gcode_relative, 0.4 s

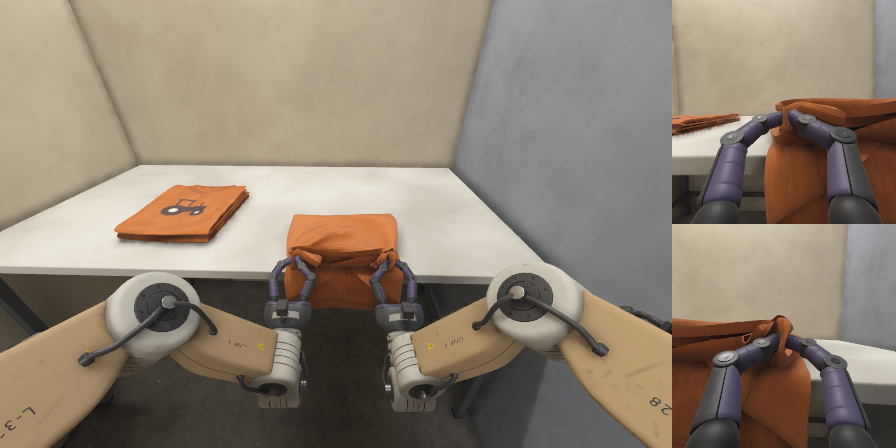R 571 -125 844, 91 2 41, 1 -100 1, 0, tips 0 -10 144, 0 6 143. L 576 98 846, 91 1 42, 1 -100 0, 0, tips 0 11 143, 0 -5 142. Base. Head 0 31. Camera 136 0 1218, 85 0 -53, 0 -100 0

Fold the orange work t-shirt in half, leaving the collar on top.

T1 G91 G1 X2.1 Y-0.1 Z-1.5 A0.0 B0.1 C0.0 S0.0
T2 G91 G1 X2.1 Y0.1 Z-1.5 A0.0 B0.1 C0.0 S0.0
M100 (base) -8.6 0.0 0.0
